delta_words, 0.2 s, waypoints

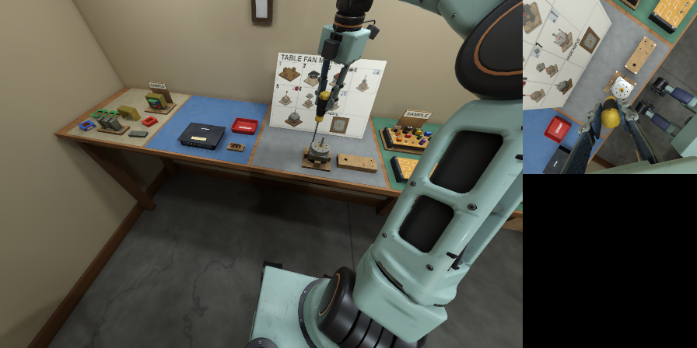R 200 289 532, 1 100 3, 58 2 -82, 31. Base. Camera 523, 0 78 63, 100 0 0

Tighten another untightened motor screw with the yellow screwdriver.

R down 4 away 1 cw 27 close 31 B500500500
